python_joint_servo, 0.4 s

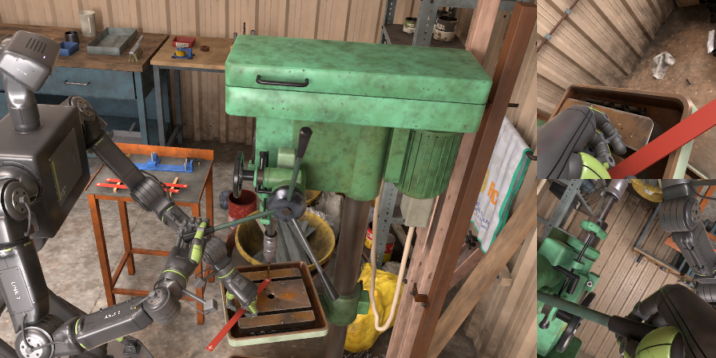R joints 15 24 -2 102 -59 68 -60, 471 -127 1110, 23 61 76, 3 77 -64, 0, tips 17 54 119, 20 61 125, 4 43 122, -12 48 121, -28 51 110. L joints 38 -2 -51 51 14 -46 19, 562 -31 695, 1 5 -100, -90 44 1, 13, tips 17 -27 107, 17 -67 107, 6 -44 74, -10 -40 66, -22 -39 60. Torso joints 446. Base. Camera 634 -1088 1864, -1 84 -54, 100 4 4
right.servo_j([0.256, 0.426, -0.032, 1.772, -1.029, 1.180, -1.042])
right.gripper.move(0.000)
right.move_thumb(0.017, 0.054, 0.119)
right.move_index(0.020, 0.061, 0.125)
right.move_middle(0.004, 0.043, 0.122)
right.move_ring(-0.012, 0.048, 0.121)
right.move_little(-0.028, 0.051, 0.110)
left.servo_j([0.663, -0.030, -0.891, 0.898, 0.244, -0.794, 0.332])
left.gripper.move(0.013)
left.move_thumb(0.017, -0.027, 0.107)
left.move_index(0.017, -0.067, 0.107)
left.move_middle(0.006, -0.044, 0.074)
left.move_ring(-0.010, -0.040, 0.066)
left.move_little(-0.022, -0.039, 0.060)
torso.move(0.446)
base.move(0.000, 0.000, 0.000)

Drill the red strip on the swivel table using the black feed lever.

right.servo_j([0.258, 0.396, -0.029, 1.697, -1.024, 1.240, -1.187])
right.move_thumb(0.020, 0.074, 0.106)
right.move_index(0.020, 0.040, 0.117)
right.move_middle(0.005, 0.041, 0.120)
right.move_little(-0.028, 0.050, 0.109)
left.servo_j([0.664, -0.034, -0.892, 0.897, 0.245, -0.793, 0.332])
left.gripper.move(0.015)
left.move_index(0.017, -0.070, 0.108)
left.move_little(-0.021, -0.039, 0.060)
